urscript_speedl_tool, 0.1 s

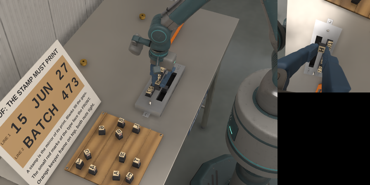R 68 1035 952, -2 100 -1, -91 -2 40, 17. Base. Camera 1129, 0 76 66, 100 0 0

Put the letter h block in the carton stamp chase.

speedl(in_tool([-0.172, -0.028, 0.038, 0.00, -0.03, 0.04]), a=5)
rq_move(220)
set_base([0.000, 0.000, 0.00])
